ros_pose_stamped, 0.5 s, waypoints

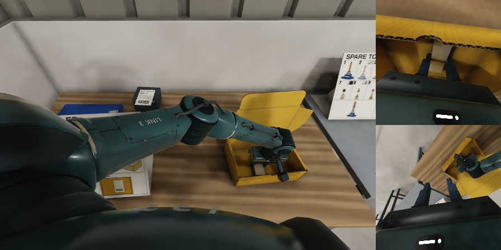R 414 -196 346, 25 12 -96, 2 99 13, 40. L 549 3 17, 19 10 -98, -51 86 -1, 35. Base. Head 32 48. Camera 96 42 644, 57 36 -74, 53 -85 0
right_pose: {position: {x: 0.4142, y: -0.1963, z: 0.3459}, orientation: {x: 0.018, y: 0.990, z: 0.064, w: 0.128}}
right_gripper: {position: 0.0399}
left_pose: {position: {x: 0.5486, y: 0.0033, z: 0.0174}, orientation: {x: -0.262, y: 0.959, z: 0.024, w: 0.106}}
left_gripper: {position: 0.0346}
base: {forward: 0.0000, left: 0.0000, turn_left: 0.000}
head: {pan: 0.559, tilt: 0.836}

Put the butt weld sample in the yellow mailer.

right_pose: {position: {x: 0.4143, y: -0.1962, z: 0.3461}, orientation: {x: 0.018, y: 0.990, z: 0.064, w: 0.127}}
left_pose: {position: {x: 0.5489, y: 0.0035, z: 0.0174}, orientation: {x: -0.262, y: 0.959, z: 0.025, w: 0.106}}
left_gripper: {position: 0.0509}
base: {forward: 0.0000, left: 0.0001, turn_left: 0.000}
head: {pan: 0.557, tilt: 0.836}
